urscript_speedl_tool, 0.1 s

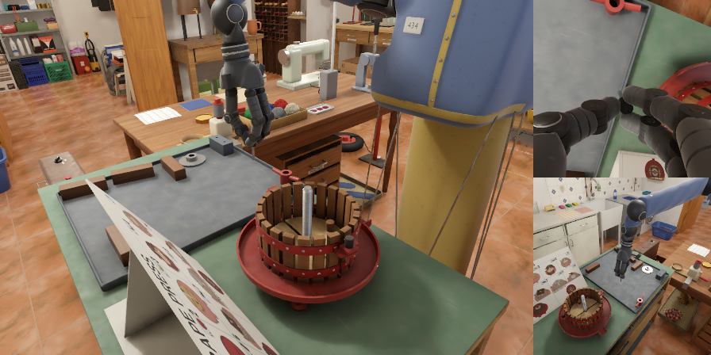R -51 321 768, 11 99 -11, 77 -15 -62, 0, tips 0 -13 176, 15 10 177, -15 8 177. Base. Camera 520, -2 49 87, 100 4 0

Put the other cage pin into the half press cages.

speedl(in_tool([-0.106, 0.242, 0.009, 0.00, -0.11, 0.71]), a=5)
rq_move(255)
set_thumb([0.000, 0.000, 0.000])
set_index([0.000, 0.000, 0.000])
set_middle([0.000, 0.000, 0.000])
set_base([0.000, 0.000, 0.00])
